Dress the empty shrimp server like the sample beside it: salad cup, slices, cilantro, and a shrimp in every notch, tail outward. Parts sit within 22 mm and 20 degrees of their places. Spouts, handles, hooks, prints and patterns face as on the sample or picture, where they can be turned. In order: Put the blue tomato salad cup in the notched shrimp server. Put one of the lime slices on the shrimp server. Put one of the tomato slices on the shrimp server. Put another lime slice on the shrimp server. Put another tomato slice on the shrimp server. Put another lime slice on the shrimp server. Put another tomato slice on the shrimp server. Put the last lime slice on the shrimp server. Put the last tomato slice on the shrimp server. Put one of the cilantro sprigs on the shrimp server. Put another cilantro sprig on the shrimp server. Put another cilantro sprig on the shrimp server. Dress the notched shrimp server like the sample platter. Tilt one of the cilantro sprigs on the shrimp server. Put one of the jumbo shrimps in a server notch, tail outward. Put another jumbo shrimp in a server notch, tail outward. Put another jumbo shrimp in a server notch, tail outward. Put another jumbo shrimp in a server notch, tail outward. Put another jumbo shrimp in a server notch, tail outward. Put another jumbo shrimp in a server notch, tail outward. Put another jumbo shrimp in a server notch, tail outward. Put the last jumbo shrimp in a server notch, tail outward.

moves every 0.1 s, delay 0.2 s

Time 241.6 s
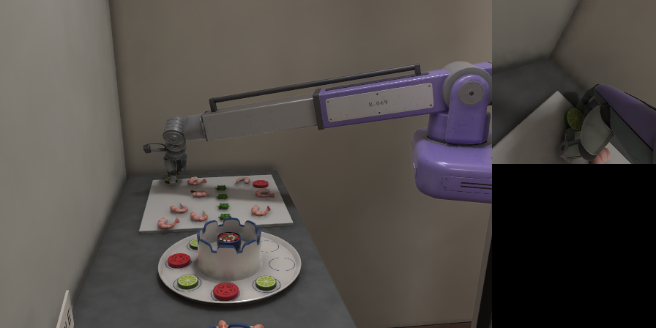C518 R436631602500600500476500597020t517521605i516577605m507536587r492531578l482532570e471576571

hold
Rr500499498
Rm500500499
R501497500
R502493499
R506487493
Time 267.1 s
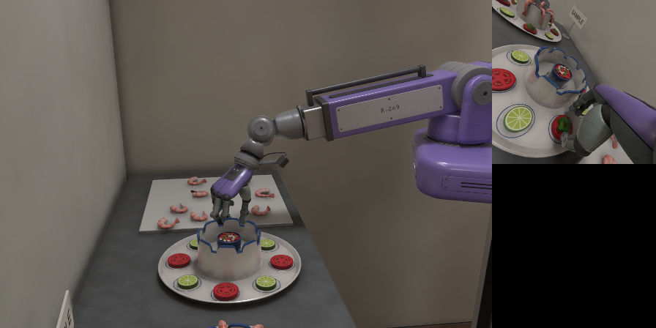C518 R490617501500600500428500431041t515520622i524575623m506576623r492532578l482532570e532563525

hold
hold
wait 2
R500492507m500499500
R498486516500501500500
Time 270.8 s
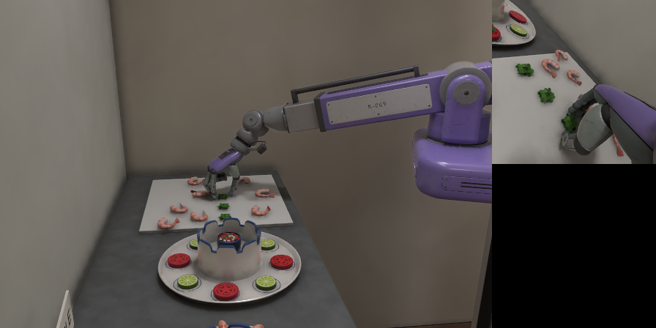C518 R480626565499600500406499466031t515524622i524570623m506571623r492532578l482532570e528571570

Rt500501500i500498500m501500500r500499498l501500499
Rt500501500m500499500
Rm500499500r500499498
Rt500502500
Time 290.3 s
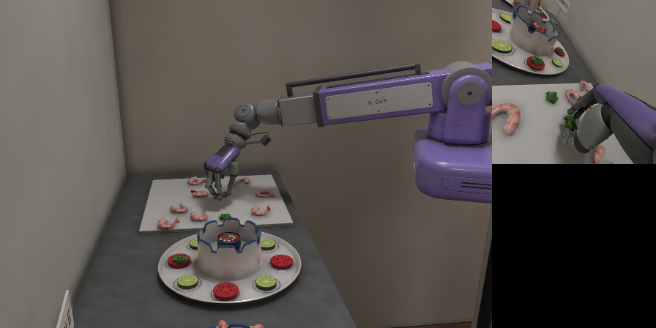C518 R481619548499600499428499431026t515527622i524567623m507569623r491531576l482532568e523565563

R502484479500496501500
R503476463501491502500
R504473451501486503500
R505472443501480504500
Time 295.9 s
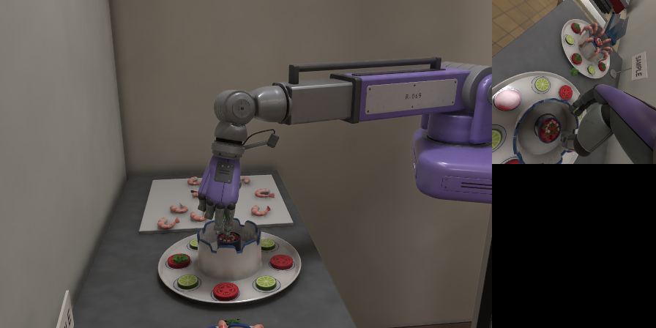C518 R487600468491591541476538411040t515520622i524575623m507575623r491532579l482532571e518543483

R498499532497537508500
R499499533496537508500
R499500533495537508500
R499501533494537509500
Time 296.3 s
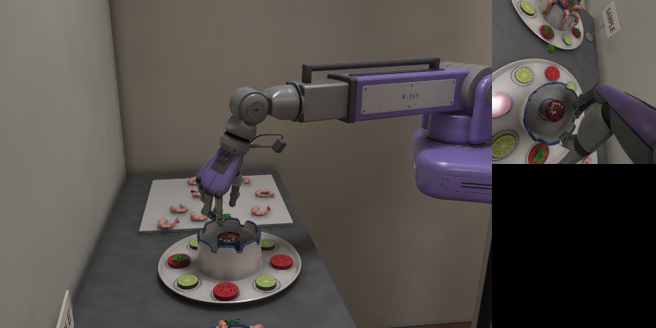C518 R486600481503592538427528438040t515520622i524575623m507575623r491532579l482532571e525544491

R498501534494536509500
R499502535493536509500
R499503537492536509500
R500505538492536510500
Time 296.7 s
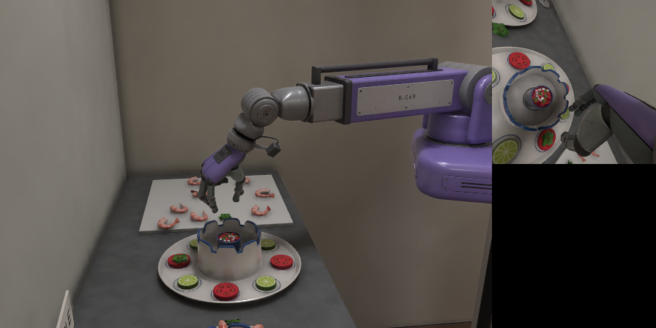C518 R485601492508596528405516473040t515520622i524575623m507575623r491532579l482532571e531547498

R500507538493536510500
R500511539493537510500
R499513540493537510500
R500518541494536510500
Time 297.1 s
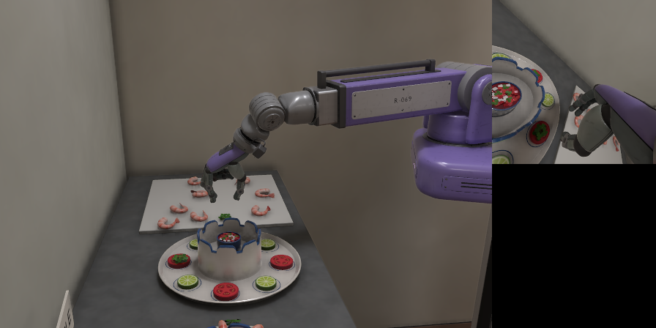C518 R485603506505599514402502521040t515520622i524575623m507575623r491532579l482532571e535551505

R500521541496534510500
R500523539497531508500
R500523535498527506500
R500520527500521503500
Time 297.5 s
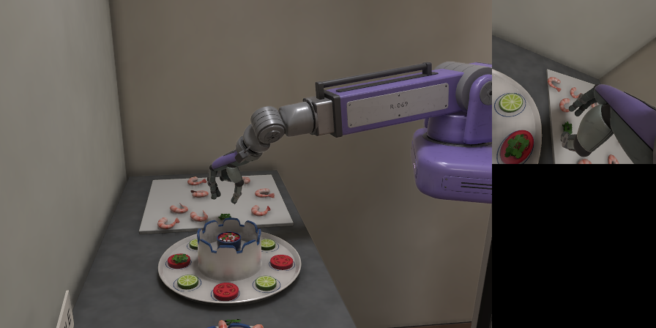C518 R484611522496600505422494563040t515520622i524575623m507575623r491532579l482532571e535559510

R500517518501515501500
R500509510501509500500
hold
R501500501
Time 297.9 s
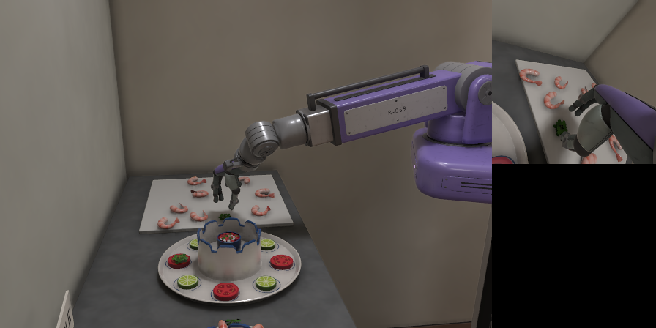C518 R484618530494600506438492578040t515520622i524575623m507575623r491532579l482532571e531565512

hold
hold
hold
R500509501
R500518500
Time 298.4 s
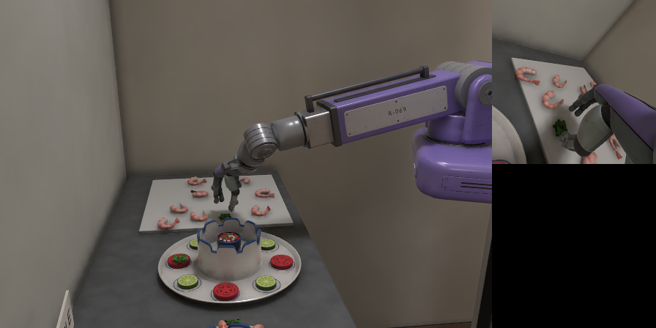C518 R484618530495600507439491579040t515520622i524575623m507575623r491532579l482532571e531565512

R500520500
R500516500
R500509501
hold
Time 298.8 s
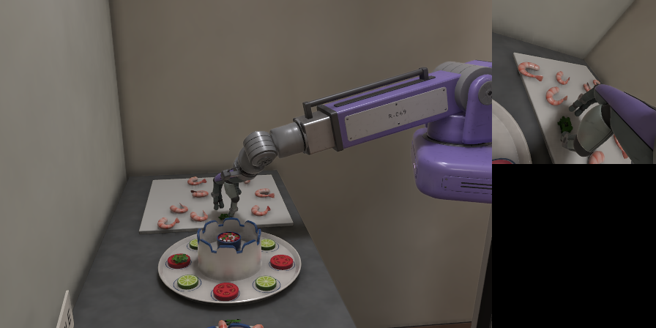C518 R483624529495600507439491579040t515520622i524575623m507575623r491532579l482532571e530571512

hold
Rt500502500i500495500m500499500
Rt500505500i500492500m500495500
Ri500492500
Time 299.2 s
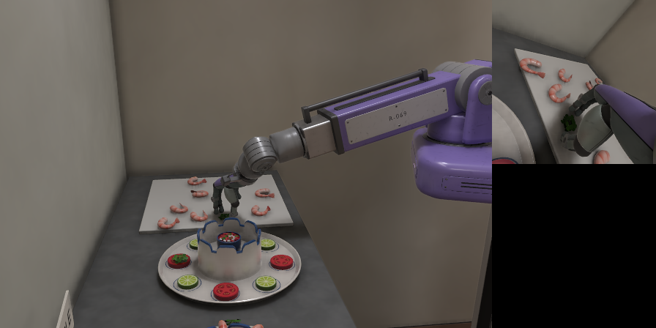C518 R483626529495600507439492579038t515521622i524573623m507574623r491532579l482532571e530572512

Rt500505500i500492499m500495500
Rt500504500i500492499m500495500
R501499500t500504500m500495500
Rt500499500i499500500m500495500
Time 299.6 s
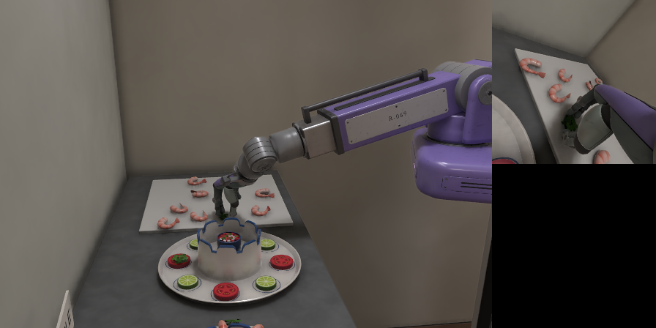C518 R483626529495600507439491579027t515525622i524565623m507568623r491532579l482532571e530572512

Rm500495500
Rm500495500
Rm500495500
Rm500495500
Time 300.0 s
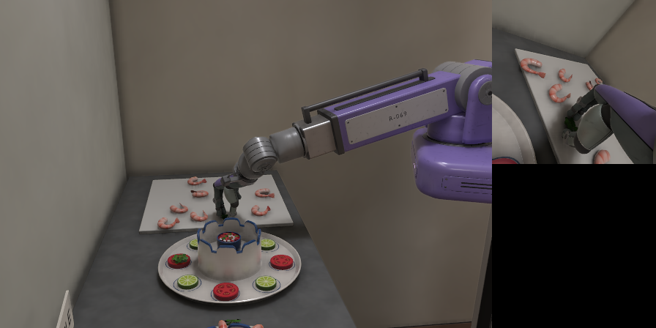C518 R483626529495600507439491579024t515524622i523565623m507562623r491532579l482532571e530572511

Rt500504500i500499500m500499500r500500499
Rr500499497l501500499
Rl501500498
Rt500502499m499499499r500499497l501500498
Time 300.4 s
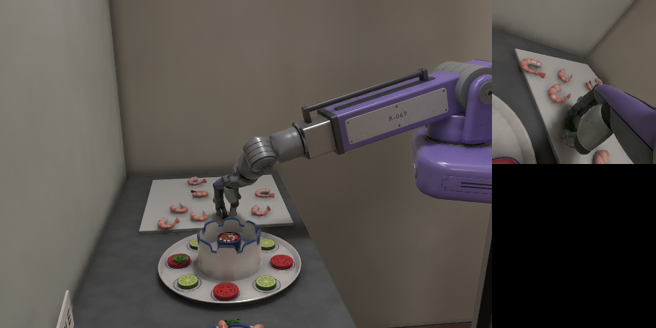C518 R483626529495600507439491579021t515526622i523564623m507561623r491531578l482532570e530572511

Rr500499497
Rl501500499
Rt500503500i500499500m500498500
Rt500502500
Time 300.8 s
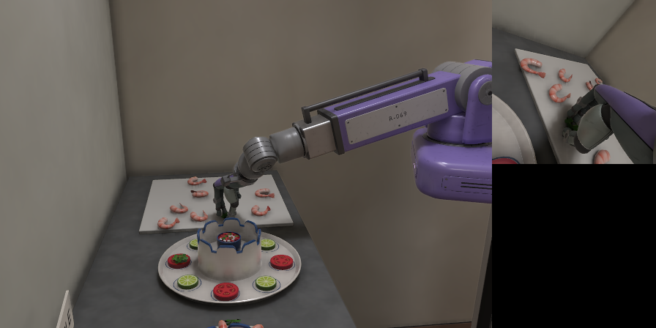C518 R483626529495600507439491579019t515527621i523564623m506560622r491530575l482532568e530572511

Ri501498500r500501503l500501503
R500499501t500504500i501495499m500496500
R500499502m500495500
R499498503499500499500t500504500i500496499
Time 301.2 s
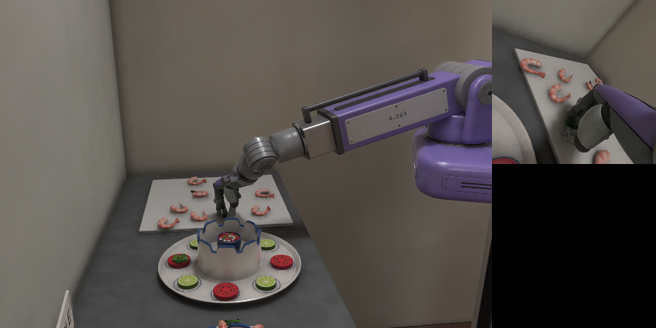C518 R483626529495600507439491579015t515530621i524561623m506558623r492531577l482532569e530572512

R499498503498500499500t500504500i500499500m500495500
R499498503498500498500t500499500m501500500
R499498503498500498500t500502499i499504500m500499499r500500499
R499498503498500498500r500499497l501499499
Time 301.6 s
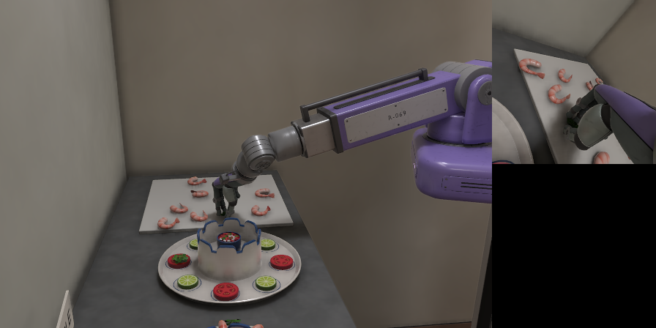C518 R483626530496600505439494579010t515532622i524559622m506554624r491531578l482533570e529571513

R499498503498500499500t500505499i499501500m499496499l501499498
R499498502498500499500i500499500r500499497
R499497503498500499500m500496499
R499498503498500499500r500500498
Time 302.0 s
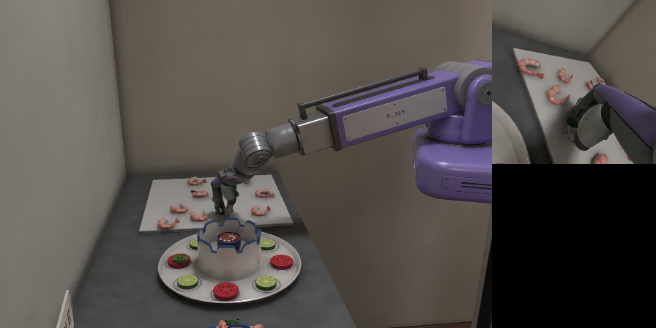C518 R482625531498600502439497579010t516533622i523561622m506554623r492531576l482532568e527570514

R500498503498500499500
hold
R501499501
hold
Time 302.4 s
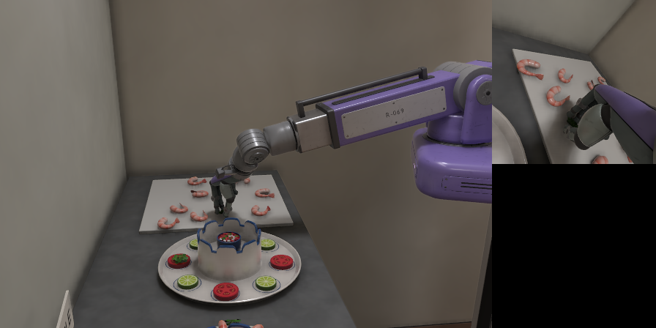C518 R482625531500600500439500579009t516533622i523561622m507554624r492531575l482531568e526569516

R501497500
R501493501
R501488501
R501484501
R501482501
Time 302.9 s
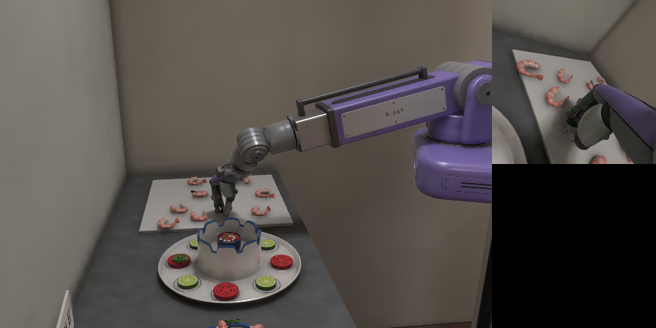C518 R482623531500600500439500579009t516533622i523561622m507554624r492531575l482531568e526567516

R501484501
R501490501
hold
hold
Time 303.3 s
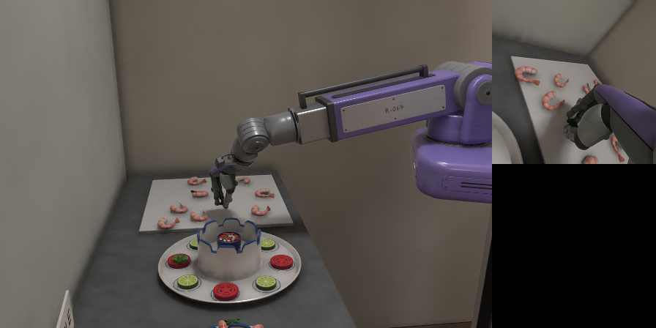C518 R482617531500600500439500579009t516533622i523561622m507554624r492531575l482531568e527562516

hold
R496492492
R490484481501501501500
R482476466502502502500
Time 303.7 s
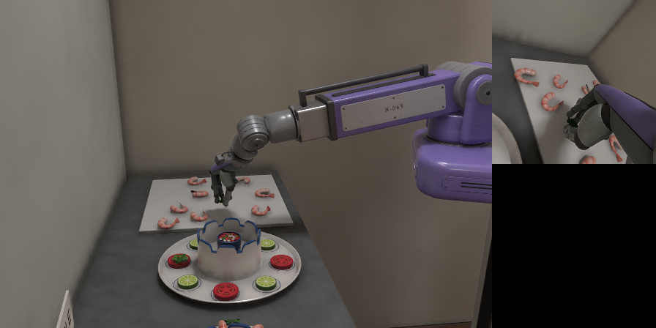C518 R481616530500600500439500579010t516533622i523561622m507554624r492531575l482531568e526562515

R477473456504504503500
R476472446505505503500
R478474441505506504500
R483479437506507504500
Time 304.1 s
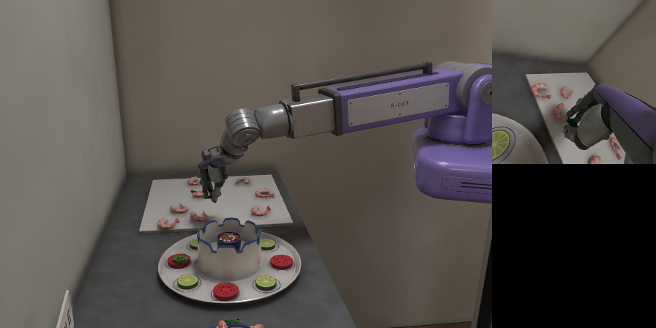C518 R473606514497600505442494582009t516533622i523561622m507554624r492531575l482531568e518555499

R488484434507508505500
R494490430508508505500
R500494430508508505500
R503498430508508504500
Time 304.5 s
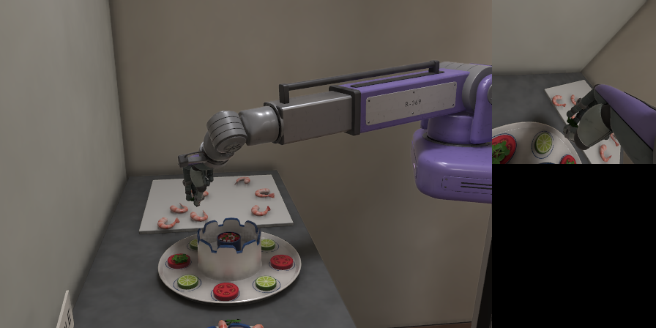C518 R467600488491598515452482586009t516533622i523561622m507554624r492531575l482531568e511553471

R505500430508508504500
R508504430508508503500
R513509435507508503500
R524522451507507503500
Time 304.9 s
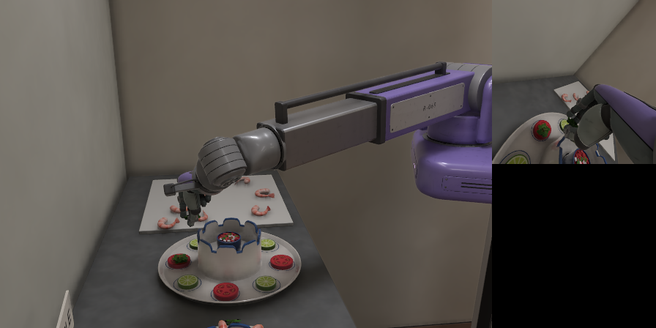C518 R469600461488595528463470588009t516533622i523561622m507554624r492531575l482531568e509558440

R534534469506506502500
R537539489505505502500
R532537501504504501500
R522532505503503500500
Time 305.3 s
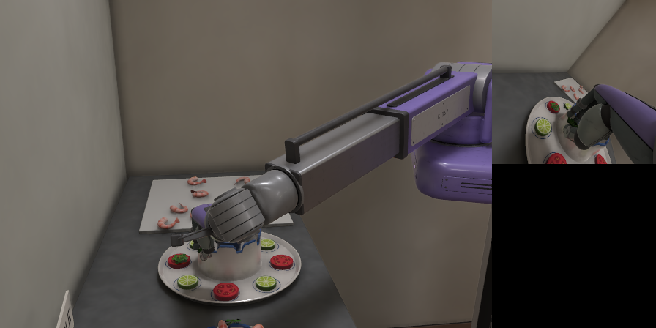C518 R482613447487591538473460587009t516533622i523561622m507554624r492531575l482531568e516571422

R512526504502502500500
R505517502
R502510501
hold
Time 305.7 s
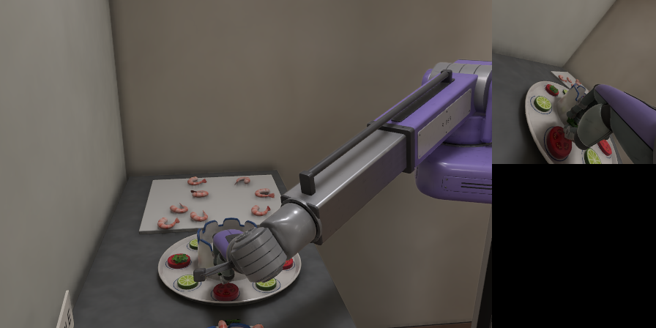C518 R487623448487590541475457587009t516533622i523561622m507554624r492531575l482531568e521582422

R500501500
hold
hold
hold
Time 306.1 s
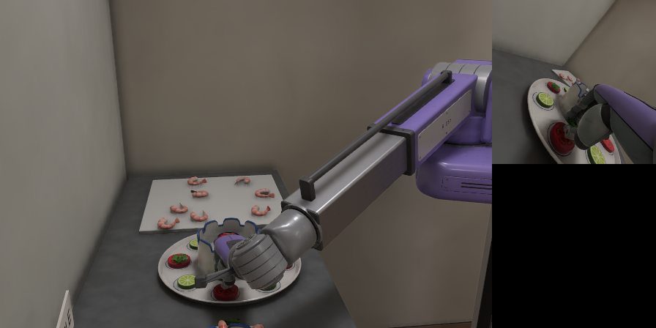C518 R486623448488590541475457587009t516533622i523561622m507554624r492531575l482531568e521583422

R501499500495500498500t500501500m500498499
R501498499490500497500t500501500m500501500r500500499
R502498498489500497500t500499500i500501500r500501500
R502498497490500498500m500501500r499500500
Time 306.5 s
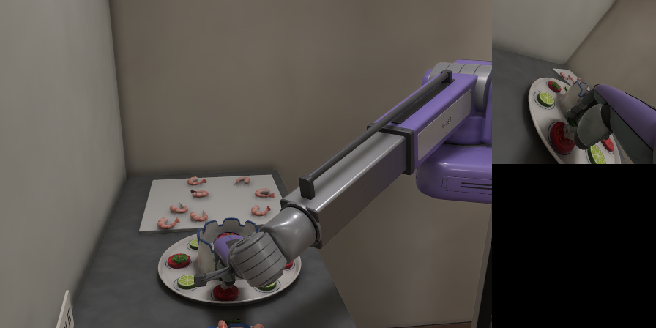C518 R487623447490594533474465590010t516533622i523561622m507555624r492531575l482531568e521581423

R501498496492500498500t500499500i500502501m500501500r500499500
R501498496493500498500t500498500r500499500
R502499497495500498500t500495500i500505501m500505500
R502499497495500499500t500492500i500508500m500511499r500501501l500501502
